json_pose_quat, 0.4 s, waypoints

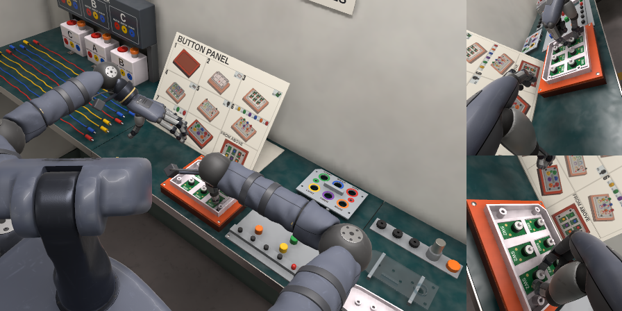R 539 94 896, 5 -6 -100, 89 46 2, 6, tips 15 31 124, 16 60 125, 7 44 69, -10 41 61, -22 41 55. L 595 330 932, 5 -17 -98, -28 94 -17, 96, tips 16 33 110, 21 -126 110, 4 -127 112, -12 -128 108, -30 -122 87. Camera -136 -293 1724, 67 34 -66, 51 -86 6
{"right": {"position": [0.539, 0.094, 0.896], "rotation": [0.039, 0.519, 0.854, -0.014], "gripper": 0.006, "thumb": [0.015, 0.031, 0.124], "index": [0.016, 0.060, 0.125], "middle": [0.007, 0.044, 0.069], "ring": [-0.010, 0.041, 0.061], "little": [-0.022, 0.041, 0.055]}, "left": {"position": [0.595, 0.330, 0.932], "rotation": [0.011, -0.143, 0.986, -0.087], "gripper": 0.096, "thumb": [0.016, 0.033, 0.110], "index": [0.021, -0.126, 0.110], "middle": [0.004, -0.127, 0.112], "ring": [-0.012, -0.128, 0.108], "little": [-0.030, -0.122, 0.087]}}

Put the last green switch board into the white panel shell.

{"right": {"position": [0.540, 0.091, 0.895], "rotation": [0.005, 0.520, 0.854, 0.008], "gripper": 0.007, "thumb": [0.015, 0.030, 0.124], "index": [0.016, 0.061, 0.125], "middle": [0.006, 0.044, 0.069], "ring": [-0.010, 0.042, 0.061], "little": [-0.021, 0.041, 0.055]}, "left": {"middle": [0.004, -0.128, 0.111]}}
